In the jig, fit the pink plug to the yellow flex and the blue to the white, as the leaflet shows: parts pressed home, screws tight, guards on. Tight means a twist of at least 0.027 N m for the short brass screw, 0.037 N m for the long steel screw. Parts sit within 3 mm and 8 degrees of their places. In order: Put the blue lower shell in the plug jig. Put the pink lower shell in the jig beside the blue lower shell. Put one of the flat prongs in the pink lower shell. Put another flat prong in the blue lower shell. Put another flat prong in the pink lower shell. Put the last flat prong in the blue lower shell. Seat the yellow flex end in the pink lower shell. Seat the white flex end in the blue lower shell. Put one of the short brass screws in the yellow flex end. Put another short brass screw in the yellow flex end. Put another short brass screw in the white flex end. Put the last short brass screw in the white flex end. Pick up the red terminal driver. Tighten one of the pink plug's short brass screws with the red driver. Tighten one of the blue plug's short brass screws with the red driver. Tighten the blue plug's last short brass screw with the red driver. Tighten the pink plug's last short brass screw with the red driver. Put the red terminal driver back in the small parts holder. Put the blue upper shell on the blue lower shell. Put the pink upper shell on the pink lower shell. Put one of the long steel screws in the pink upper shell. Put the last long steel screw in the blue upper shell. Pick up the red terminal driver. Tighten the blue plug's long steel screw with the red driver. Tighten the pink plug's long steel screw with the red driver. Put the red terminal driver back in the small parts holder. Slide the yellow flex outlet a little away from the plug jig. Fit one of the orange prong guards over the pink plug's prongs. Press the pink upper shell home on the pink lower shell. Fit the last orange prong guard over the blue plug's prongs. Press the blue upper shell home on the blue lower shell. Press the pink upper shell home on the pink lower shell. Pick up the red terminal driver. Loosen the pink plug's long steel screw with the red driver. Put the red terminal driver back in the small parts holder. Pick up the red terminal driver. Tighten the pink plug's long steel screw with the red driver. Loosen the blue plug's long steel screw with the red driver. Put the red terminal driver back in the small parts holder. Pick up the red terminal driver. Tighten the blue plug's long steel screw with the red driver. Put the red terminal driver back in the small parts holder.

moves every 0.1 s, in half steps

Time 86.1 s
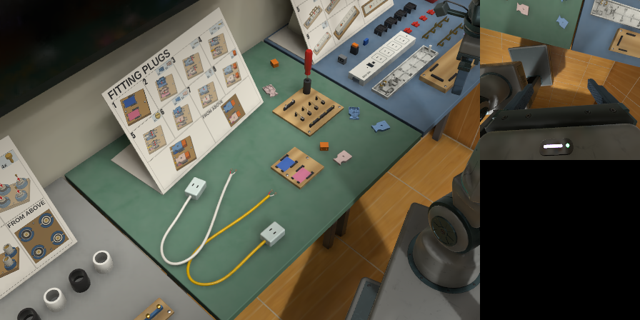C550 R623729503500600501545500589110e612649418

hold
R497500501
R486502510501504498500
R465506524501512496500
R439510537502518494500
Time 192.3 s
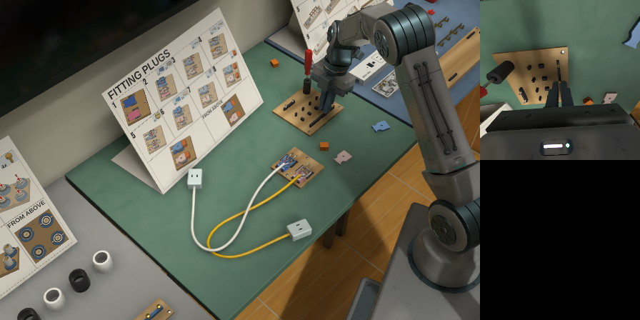C550 R552786537485598486571501430005e575677475

R482466467
R465470440
R450482416
R442492403
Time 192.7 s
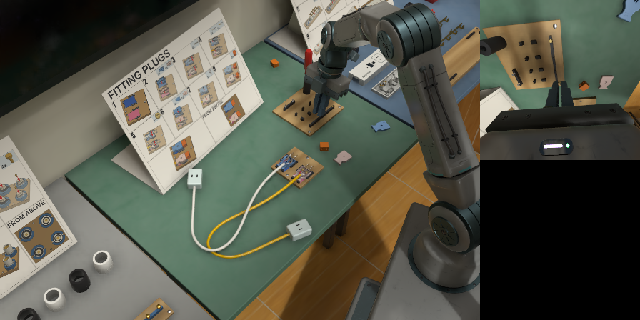C550 R547781528485598486571501429005e574670466

R442496401
R442500401498498499500
R442502401
R444510408
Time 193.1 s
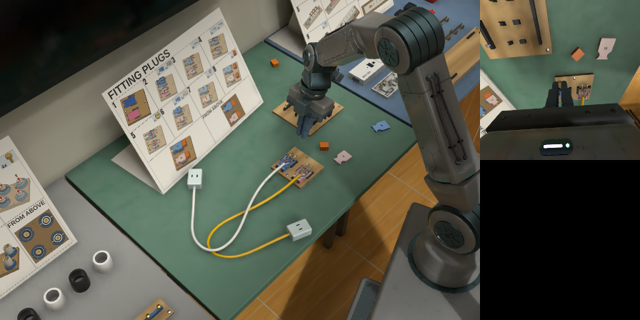C550 R533780505485598486571500430005e571665455

R451518419
R466526443
R481528468
R493518489
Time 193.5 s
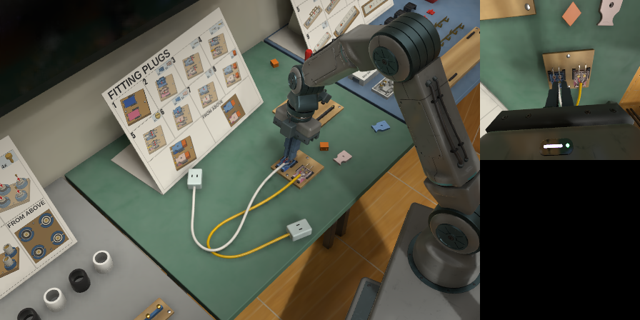C550 R525784493485598486571500430005e568665451

R499508497
hold
hold
hold
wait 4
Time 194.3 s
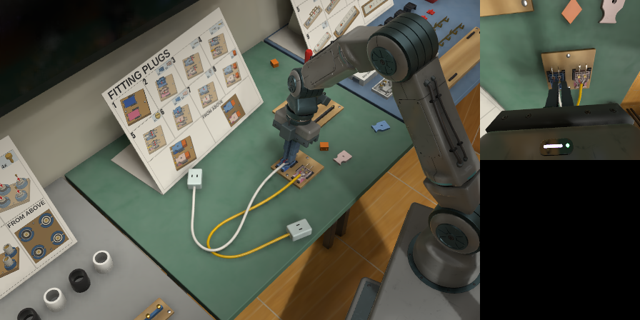C550 R525786493485598485571500430005e567665451

R500506500
R500512500
R500514500
R500510500
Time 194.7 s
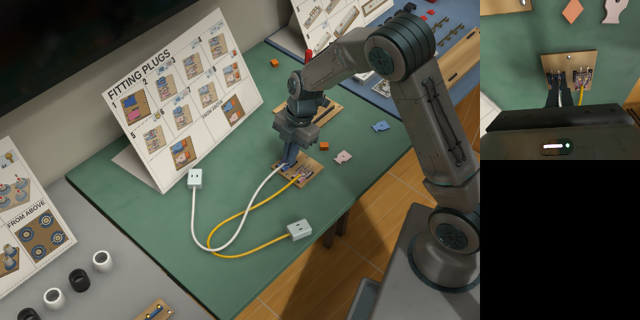C550 R525788493485598485571500430005e566666452

R500508500
R500508500
hold
hold
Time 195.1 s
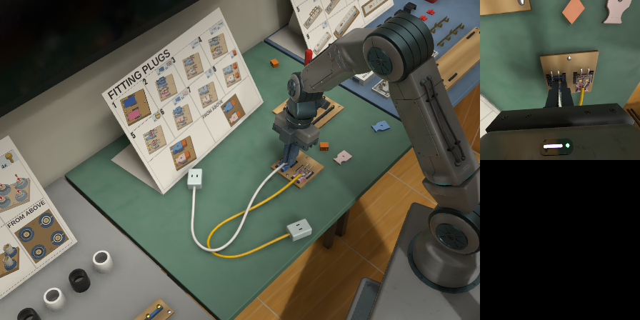C550 R525789493485598485571500430005e566666453

hold
R500500500500500500514
R500500500500500500507
hold
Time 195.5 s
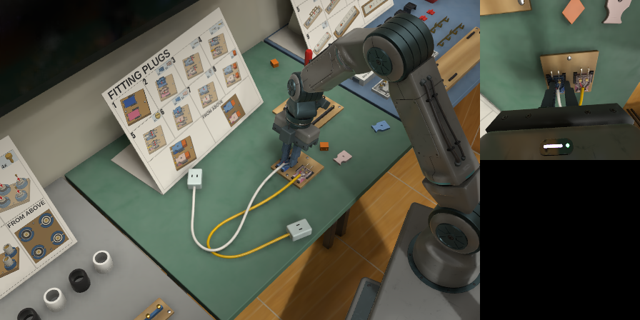C550 R525789493485598485571500430012e566666452

hold
R500500500
R500496500
R500492500
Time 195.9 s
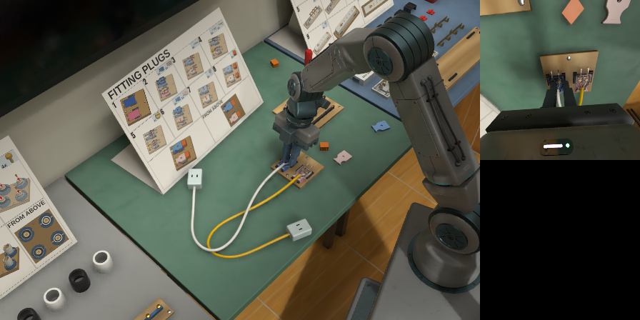C550 R525789493485598485571500430012e566666452

R500486500
R504478506
R511466518
R525462540
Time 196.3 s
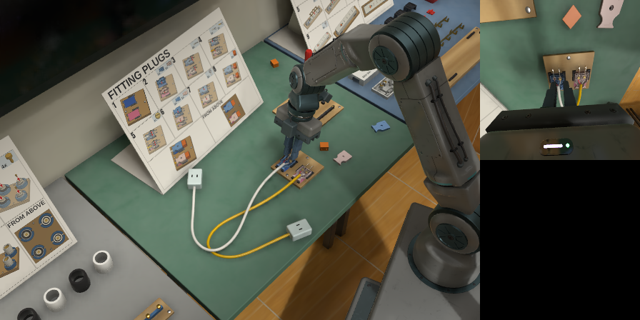C550 R526783495485598486571501430012e568664451

R540470564
R553484583
R558494591
R558498593
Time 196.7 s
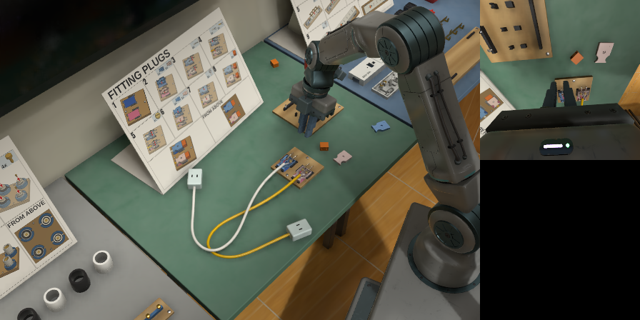C550 R536780509485598485571500430012e572666457

R558498593
R558500593
R560502592
R557506588
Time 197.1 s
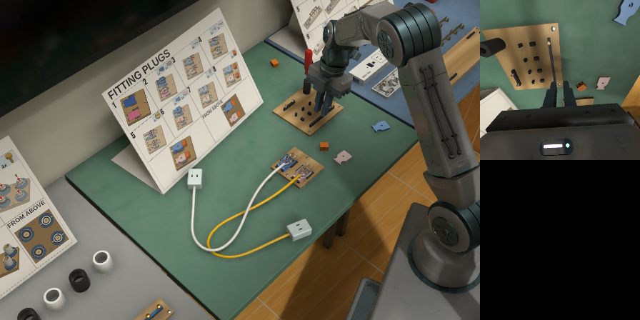C550 R550780530485598485571500430012e574671468

R551512582
R540520564
R525524540
R511520518
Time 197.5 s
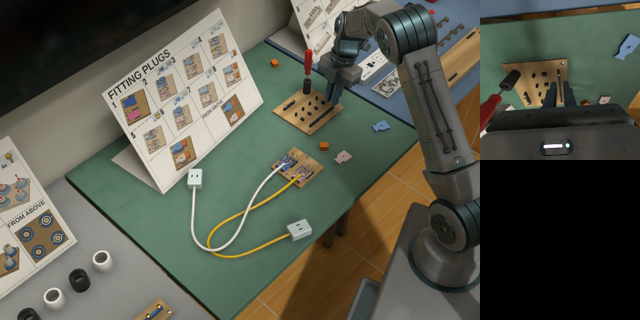C550 R557784541485598485572500430012e576678477

R504512506
hold
hold
hold
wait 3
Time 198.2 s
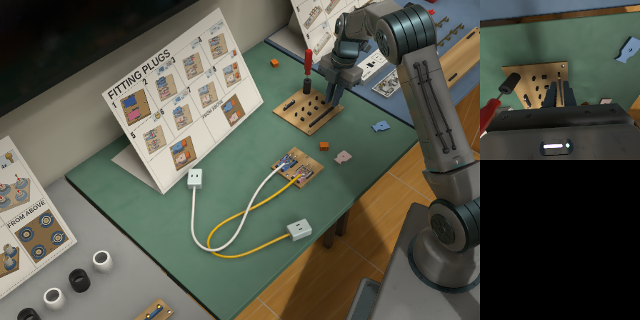C550 R558785542486598485572500430012e576679478

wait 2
R500506500
R500512500
R500516500
R500514500
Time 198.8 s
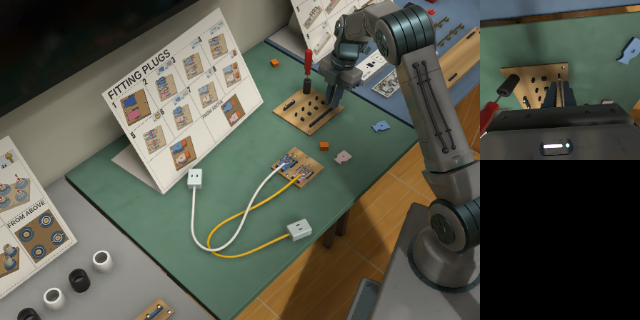C550 R557787542486598486572500430012e576680479

R498510499
hold
hold
R500498500
hold
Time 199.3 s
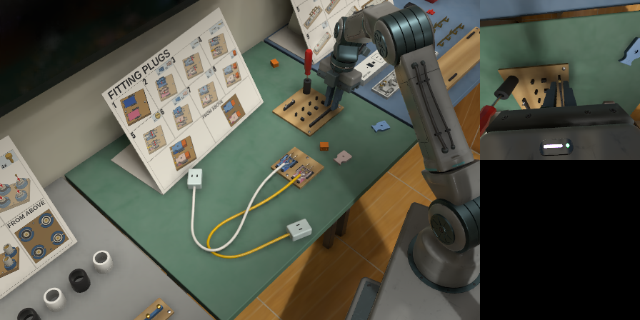C550 R557788542486598486572500430012e576680479

hold
R500502500
hold
R500502500
R500502500502502501497
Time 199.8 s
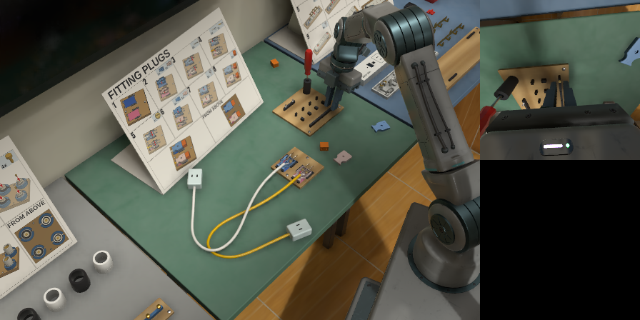C550 R557789542486598486572500430012e576681479

hold
R500500500500500500497
hold
hold
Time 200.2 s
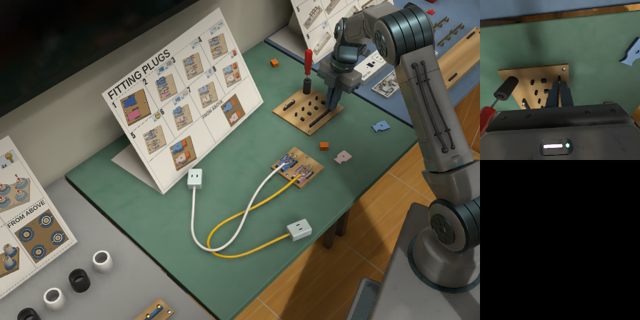C550 R557789542485598486571501430005e576681479

hold
R500496500
R500492500
R500484500
R499478497
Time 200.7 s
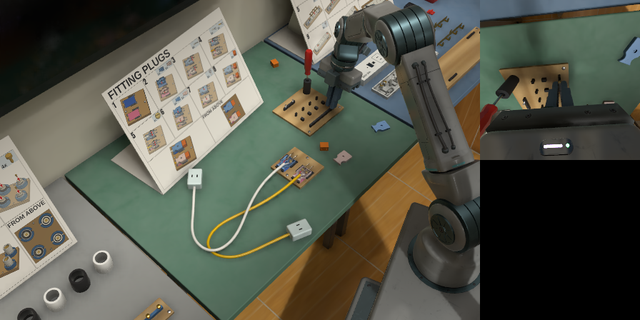C550 R557787542485598486571501430005e576680479

R492470487500504500500
R480466472500508500500
R462472450500516500500
R448482428500522500500
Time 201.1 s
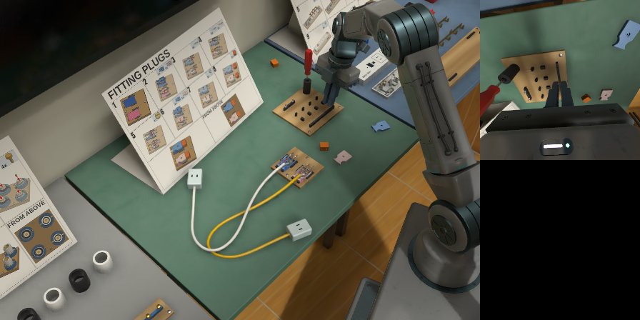C550 R553781537484598487567501426005e575675473

R439492417500526500500e488462441
R436496414500528500500e488466441
R436500414498528499500
R437500412498528499500
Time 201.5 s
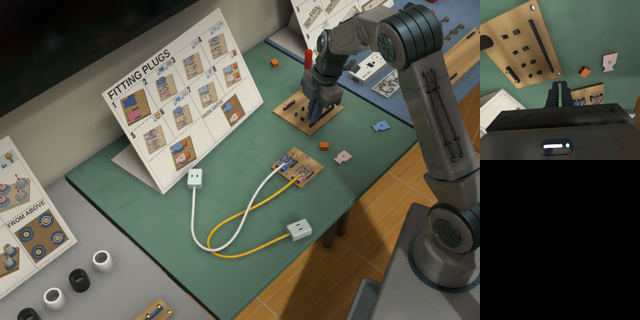C550 R540780520482598490551501414005e572668460

R437500412500528500500
R438502414500528500500
R442510422500524500500
R449520431500520500500
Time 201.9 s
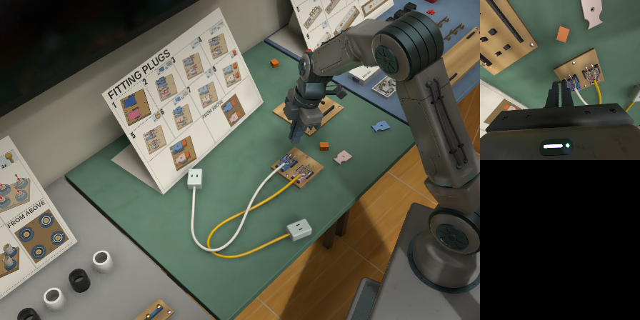C550 R528781504481598493535501406005e568664449

R465526453499514502500
R481526475499508502500
R494516492
R499506497
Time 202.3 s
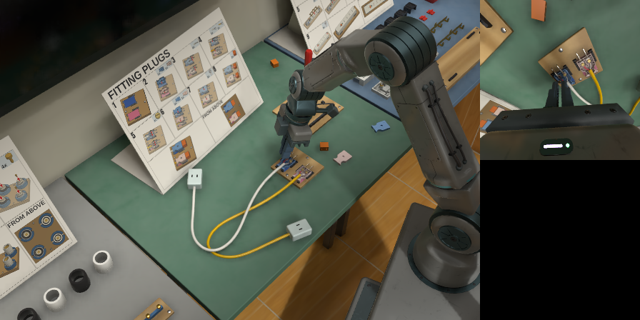C550 R522786496479598495527501404005e566664447

R500500500
hold
hold
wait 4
R500508500501502498500
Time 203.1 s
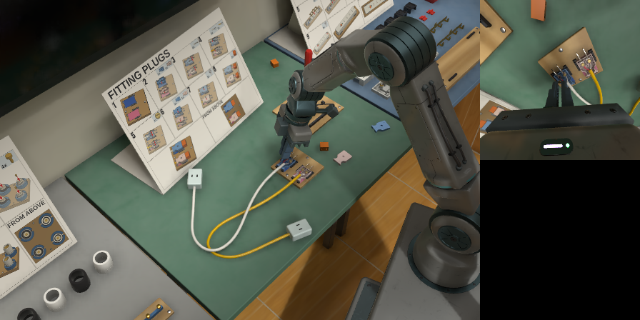C550 R522786496479598495527501404005e565664447

R500514500
R500514500500500500500
R500508500
R500506500
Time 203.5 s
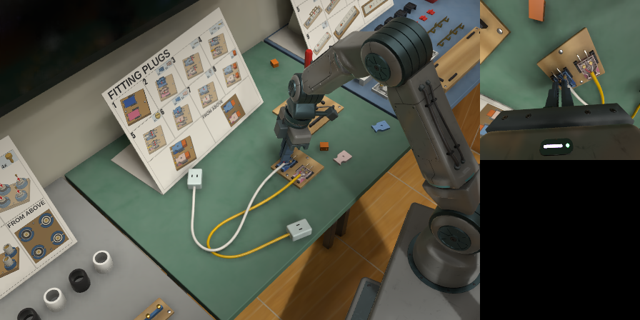C550 R522788496480598495526501404005e564665448

R500508500
hold
R500502500
hold
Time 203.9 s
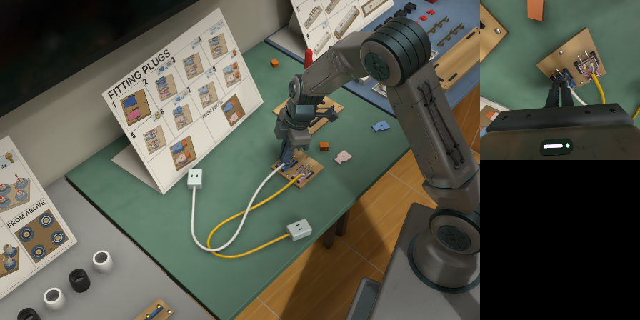C550 R522789496479598495526501404006e564666449

hold
R500500500500500500515
R500500500500500500507
R501502496500500500496
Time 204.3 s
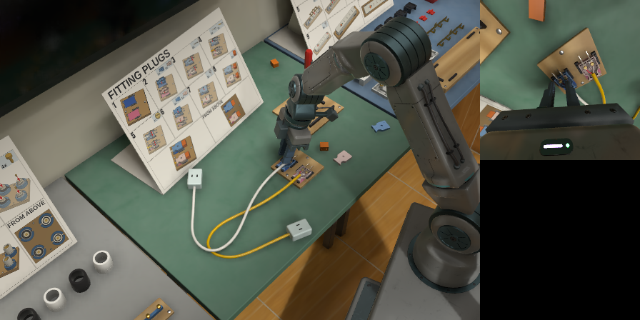C550 R522789496479598495526501404014e564666449

hold
R500500500
R501498498500500500496
R500492500
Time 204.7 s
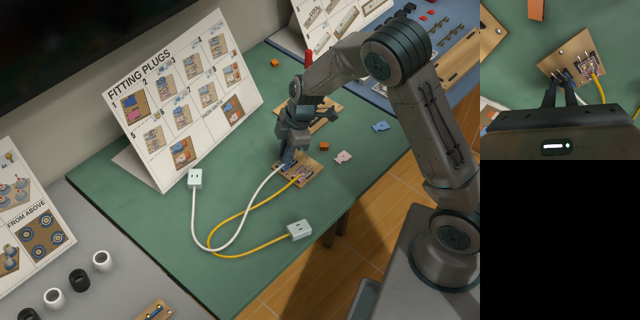C550 R522789496479598496526501404016e564666449

R500486500
R500474506501496498500
R504460514501492498500
R511446537501482496532
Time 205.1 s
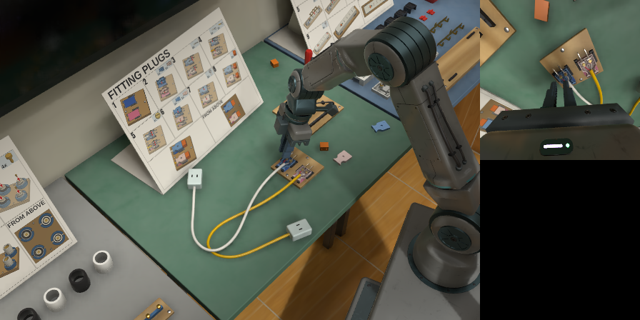C550 R522785496480598495528501404012e566664447

R521442564502468494500
R526444587503456492500
R529448598503452491500
R530452600505450491500
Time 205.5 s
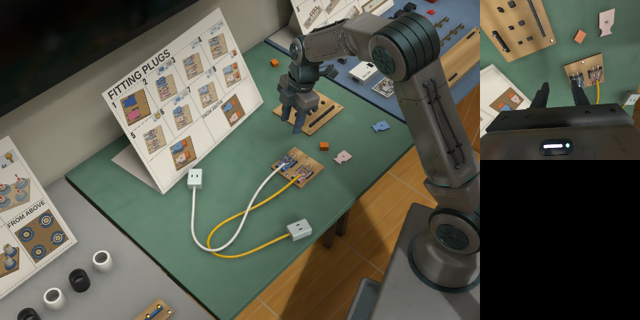C550 R527772512487599493554501416044e568665452

R531454603506448494500
R531456603506448494500
R531454603506448494500
R529454602508448494500
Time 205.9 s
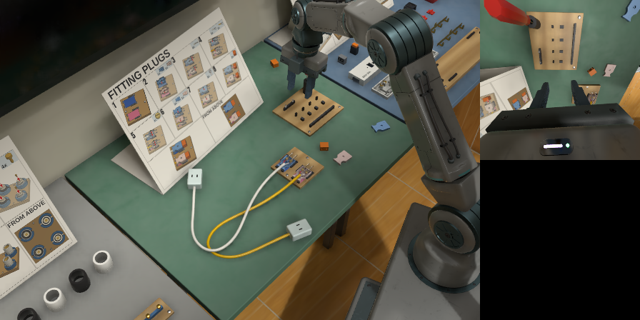C550 R534763533495600493581500441044e569671462

R529454604510448495500
R528458600509452497500
R524462592507454498500
R522472575507462498500
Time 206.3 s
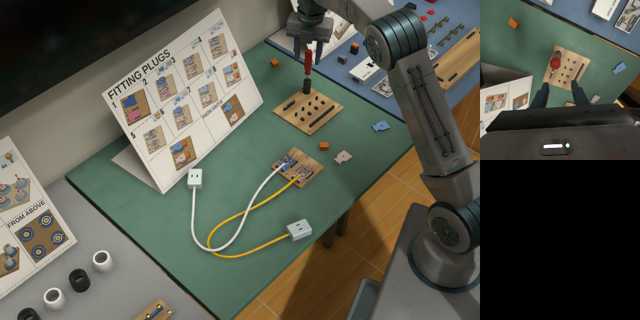C550 R540753554499600498596500473044e570678474

R514486553506474500500
R507494530504486499500
hold
hold
